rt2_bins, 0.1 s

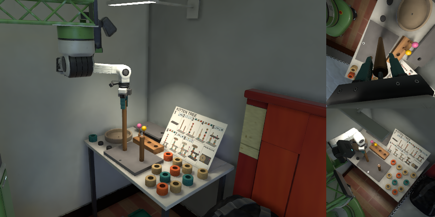R 621 365 1065, 0 0 -100, 51 86 0, 45. Base. Camera 248 -1079 1541, 39 87 -31, 92 -40 4

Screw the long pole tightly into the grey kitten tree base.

0 128 128 128 128 128 169 133 128 128 128
